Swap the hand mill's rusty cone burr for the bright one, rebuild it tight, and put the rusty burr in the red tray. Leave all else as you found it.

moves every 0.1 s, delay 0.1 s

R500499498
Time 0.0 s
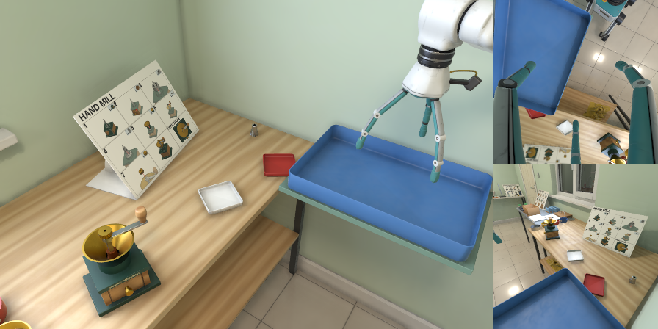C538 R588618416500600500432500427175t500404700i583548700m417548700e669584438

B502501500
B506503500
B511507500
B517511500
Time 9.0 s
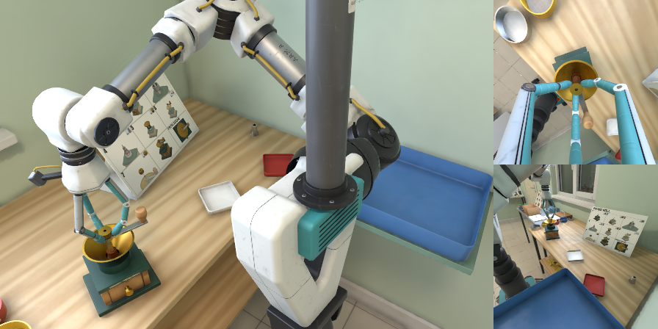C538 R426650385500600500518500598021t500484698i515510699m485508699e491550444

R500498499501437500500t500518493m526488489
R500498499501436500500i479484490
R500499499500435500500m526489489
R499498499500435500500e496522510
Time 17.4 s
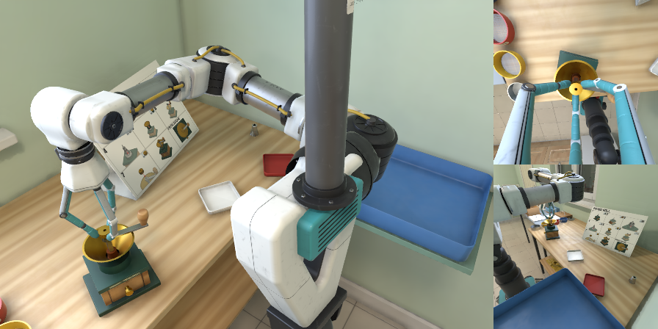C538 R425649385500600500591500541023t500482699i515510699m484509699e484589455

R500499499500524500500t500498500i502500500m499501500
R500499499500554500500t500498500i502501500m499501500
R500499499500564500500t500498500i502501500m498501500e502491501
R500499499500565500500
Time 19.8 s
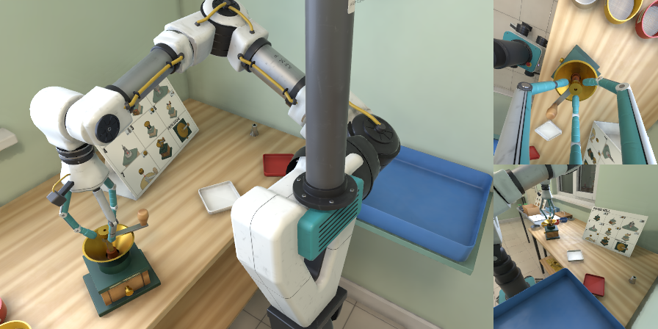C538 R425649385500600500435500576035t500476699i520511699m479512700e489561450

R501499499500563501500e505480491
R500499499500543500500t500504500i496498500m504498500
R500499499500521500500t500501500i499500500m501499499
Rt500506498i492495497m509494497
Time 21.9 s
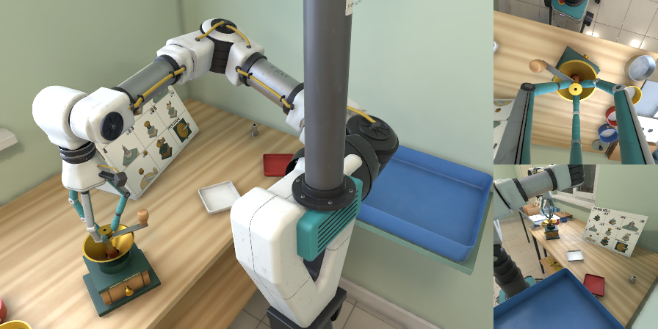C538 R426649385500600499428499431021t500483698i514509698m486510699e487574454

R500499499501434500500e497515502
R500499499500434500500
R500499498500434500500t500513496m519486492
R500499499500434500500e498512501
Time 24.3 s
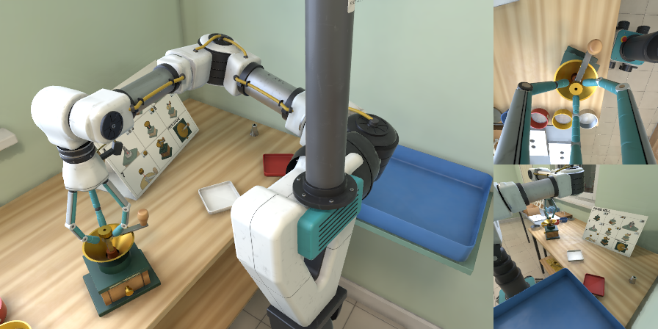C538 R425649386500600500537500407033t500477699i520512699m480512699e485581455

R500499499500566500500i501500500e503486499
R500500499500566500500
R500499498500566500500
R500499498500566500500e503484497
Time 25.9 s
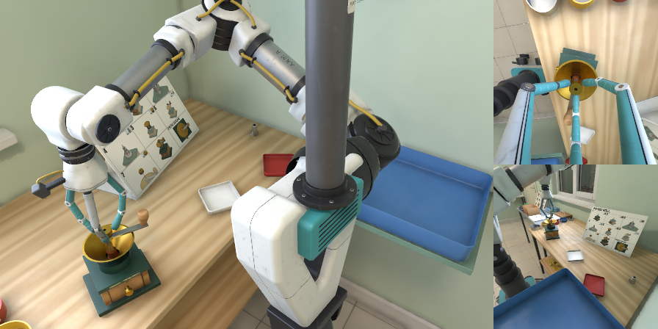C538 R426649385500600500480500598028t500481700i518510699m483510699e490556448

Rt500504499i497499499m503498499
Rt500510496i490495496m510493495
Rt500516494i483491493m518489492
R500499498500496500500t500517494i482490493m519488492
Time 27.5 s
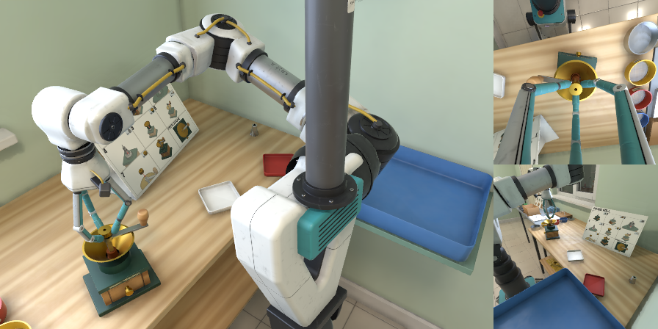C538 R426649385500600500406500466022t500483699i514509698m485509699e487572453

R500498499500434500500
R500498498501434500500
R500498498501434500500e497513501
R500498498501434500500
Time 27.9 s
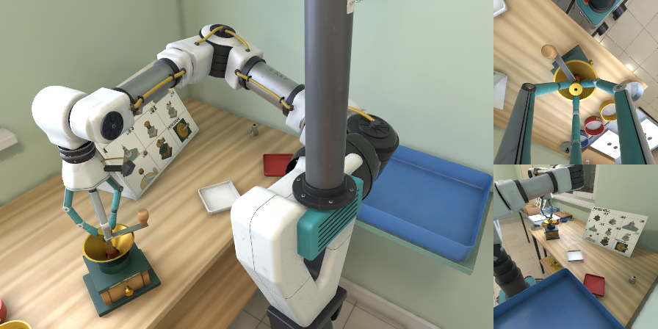C538 R426649386500600500462500408022t500483699i515508698m485509699e486577455

R500498498500433500500t500513496i487491495m515489494
R500498498500433500500t500515495i485489494m517488493
R500499498500434500500i484489493m519487492e498512501
R500500498501434500500
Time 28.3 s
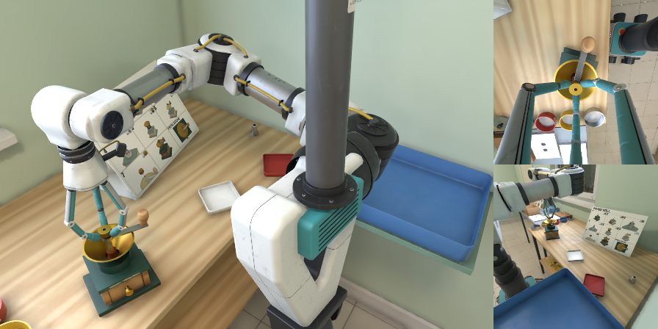C538 R425648385500600500552500415022t500483699i515508698m485510699e485583455

R500499498501434500500
R500499499500434500500
R500499499500434500500e499510501
R500499499500434500500
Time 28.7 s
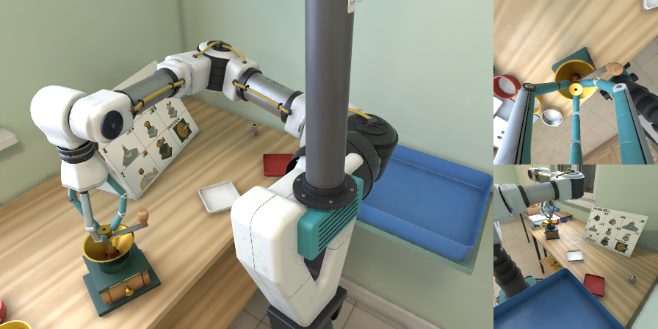C538 R425648385500600500596500471022t500483699i515508698m486510699e484586455

R500499498501434500500m518486492
R500499498500438500500
R500499499500457500500
R500499499500479500500
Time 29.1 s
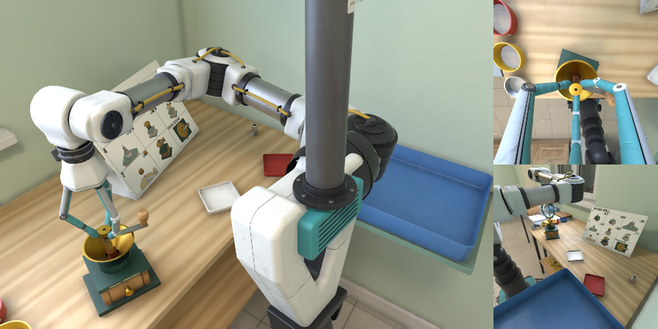C538 R425648385500600500587500550022t500483699i515508698m485510699e483590455

hold
hold
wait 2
R500498498
R500496499i484490494m517485492
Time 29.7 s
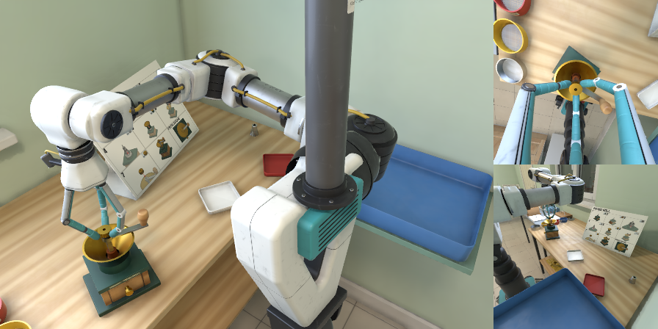C538 R425648385500600500576500565022t500483699i515508698m485510699e483591455

R500494499
R500494499
R500493498
R501493498
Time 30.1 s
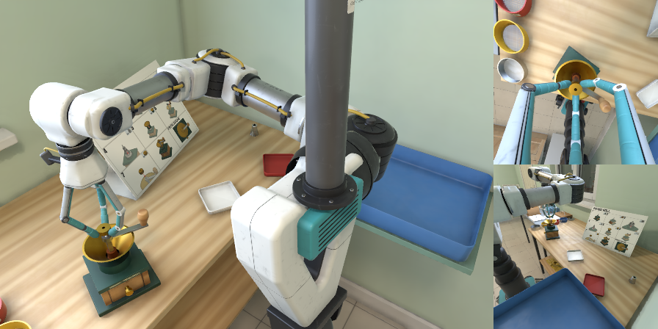C538 R425647385500600500576500565022t500483699i515508698m485509699e483590455

hold
R501497499
hold
hold
R495494505500505500500e502493501
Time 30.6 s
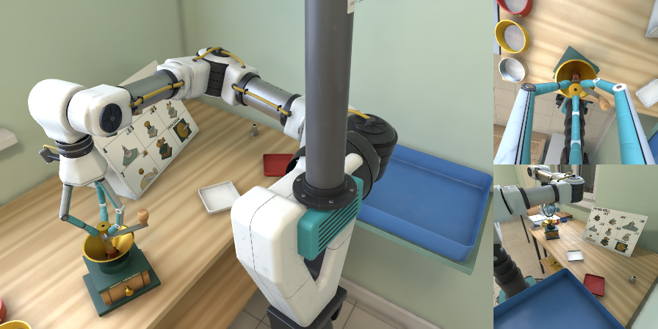C538 R426646385500600500576500565022t500483699i515508698m485509699e483589455

R489491513500512500500e504492503
R479498525500522500500
R472511535500530500500
R467525540501535500500
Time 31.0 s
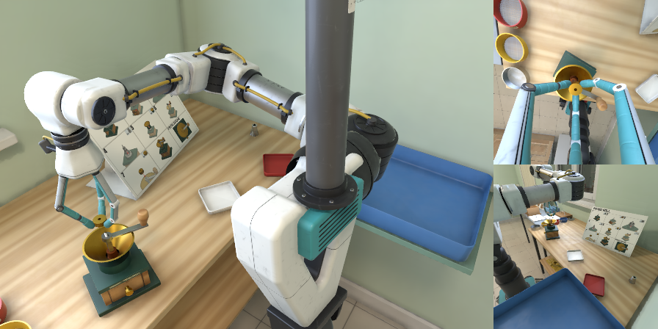C538 R422644390500600500584500554022t500483699i515508698m485509699e484587455

R468534540501535501500
R471541536501532501500
R474546533500529501500e501523503
R475549531500528501500
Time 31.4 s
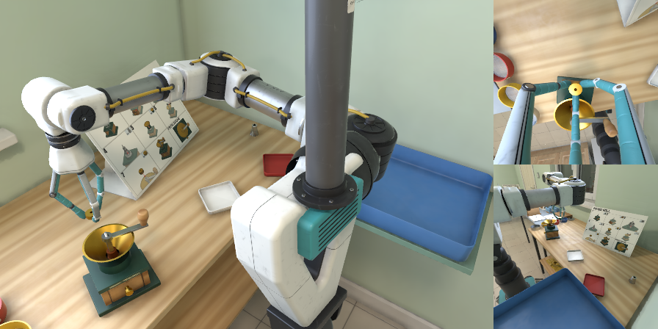C538 R410655405500600500599500514022t500483699i515508698m485509699e485594457

R475550531501527501500
R476549530501526501500
R478547527501524501500
R484542519501518501500
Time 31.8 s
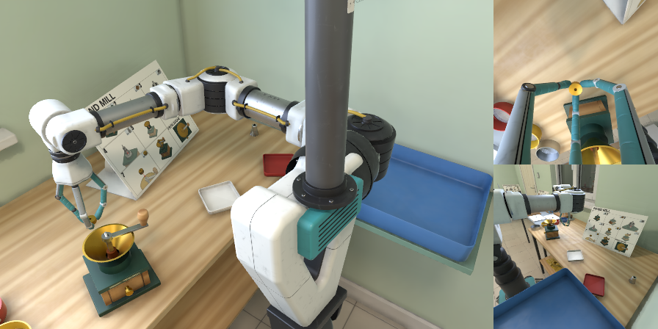C538 R401674417500600500598500480022t500483699i515508698m485509699e484603456

R490535511501511501500
R495526504
R499520501
R500512499i485489494m518486492
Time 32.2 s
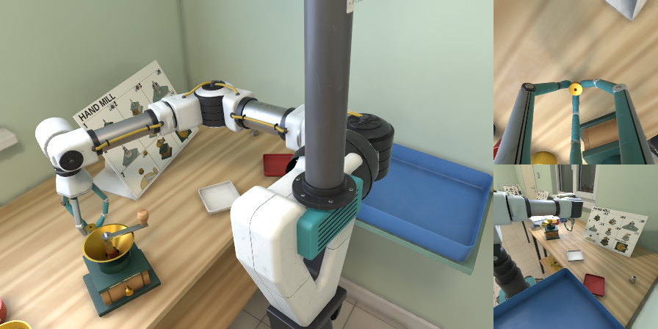C538 R397688422500600500593500463022t500483699i515508698m485509699e483610454

hold
hold
hold
R500499499500500500500
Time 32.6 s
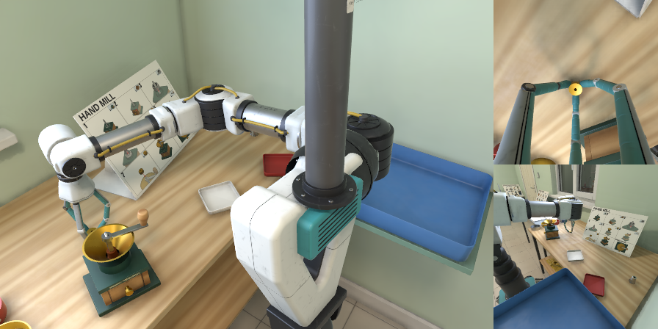C538 R396691422499600500593501463022t500483699i515508698m485509699e483612454

Rt499511497i489492496m514489494
R500498499t500504499i496497499m505496498
Rt500499500i501500500m499500500
Rt500499500i501501500m499501500
Rt500499500i501501500m499501500
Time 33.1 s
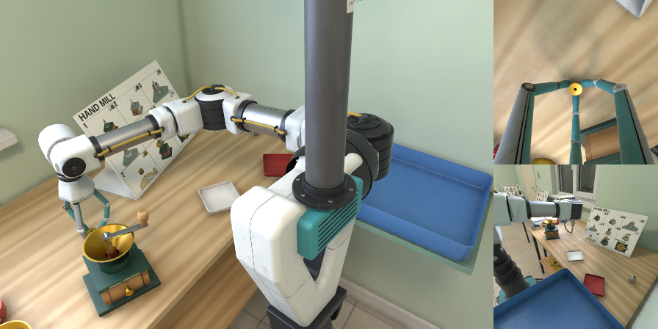C538 R396691422500600500593501463024t500481699i516508699m484509699e483612454

Rt500498500i502501500m498501500
Rt500496500i503502500m497502500
Rm497501500
Rt500497500i503502500m497501500
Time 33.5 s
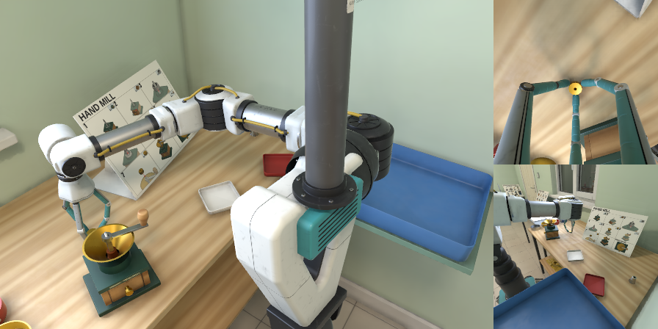C538 R396691422500600500593501463031t500477699i519510699m481511699e483612454

R501495499e499496500
R501486499e499490501
R502474497500502500500t500499500i501501500
R505461492500506499500i501501501m499501501
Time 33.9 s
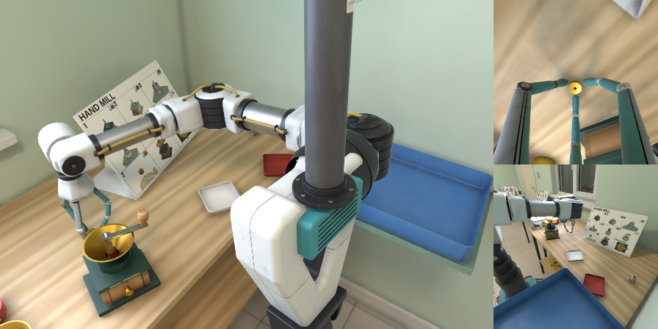C538 R397688422499600500593501463036t500475699i521512699m479512699e483609455

R510452486500511499500
R517448477500518500500
R522448472500523500500e504475506
R525449468500526500500e503474504
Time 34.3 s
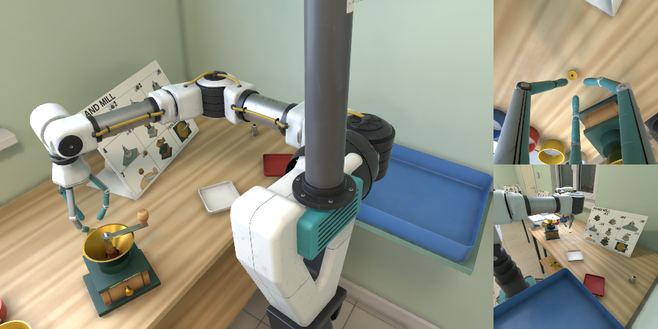C538 R400674418499600500588501452038t500475699i522513700m478513700e484603456

R525450467500527499500e502473501
R526452465499528499500e501474499
R528455463499530499500
R530458461500533499500
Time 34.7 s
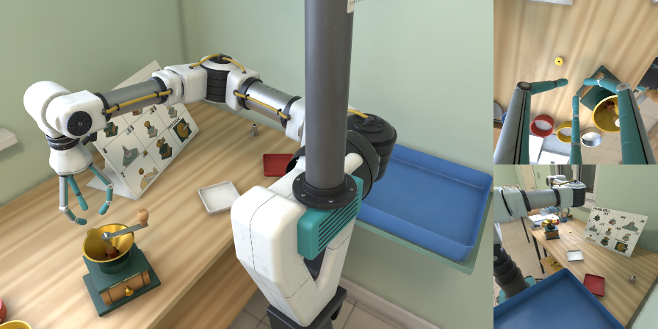C538 R410653405499600500563501422038t500475699i522513700m478513700e486591457

R531461459500534499500
R531464459500534499500
R528472463499530499500
R520488473499522499500
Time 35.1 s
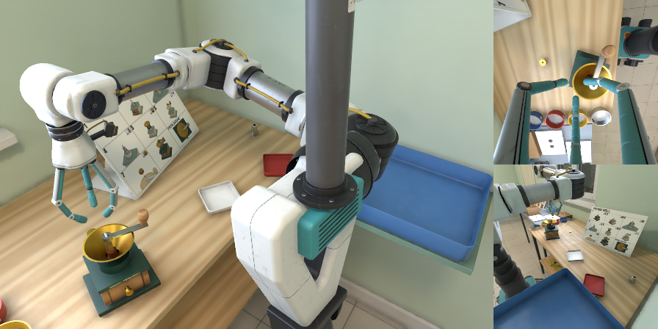C538 R420641393499600501531501405038t500475699i522513700m478513700e485584455

R511501484499513499500
R505506493500506499500
hold
hold
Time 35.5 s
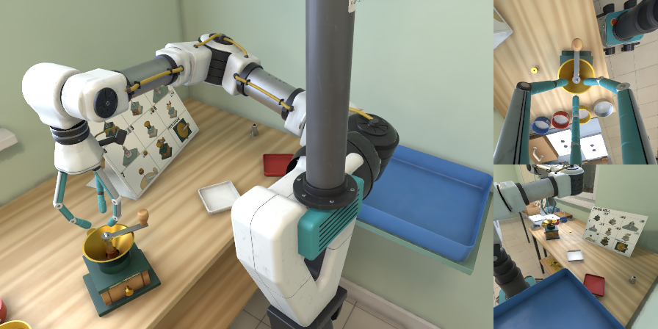C538 R425639386500600500510500401038t500475699i522513700m478513700e485581454

R500499498
Re501498501
hold
R500499499
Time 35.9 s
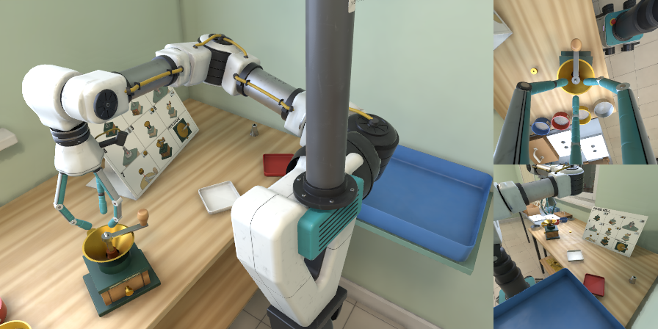C538 R426639385500600500510500401038t500475699i522513700m478513700e484581454

hold
hold
R500507499
R500515499
R500524498
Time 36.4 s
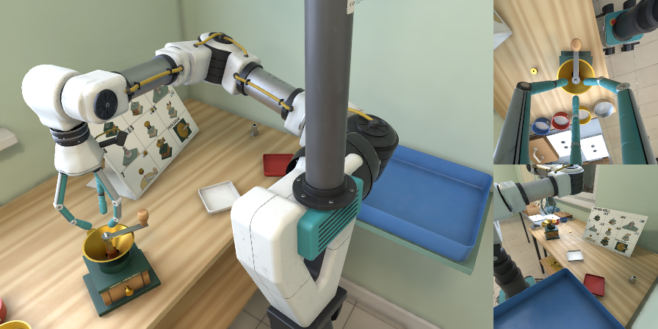C538 R426641386500600500510500401038t500475699i522513700m478513700e484582454

R500527498
R501525498
R501519499t500502500i497499500m503498500
R500512499t500508500i492496500m508495500
